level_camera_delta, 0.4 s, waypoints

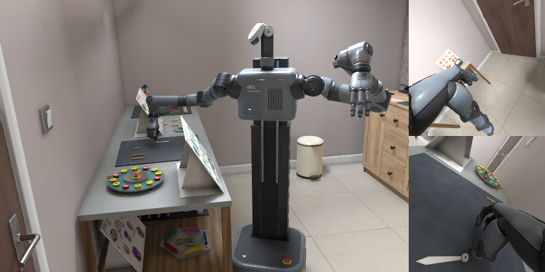R -340 694 2167, 1 100 -1, -15 -1 -99, 14, tips 18 25 107, 26 68 109, 6 44 75, -13 40 66. L 537 344 1323, 0 100 0, 28 0 96, 96, tips 17 13 122, 29 -106 123, 6 -107 125, -18 -107 121. Base. Camera 736, -2 30 95, 100 5 0

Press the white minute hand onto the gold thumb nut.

R501512539501501500499t500500500i500500500m500500500r500500500 L500500500 B500500500
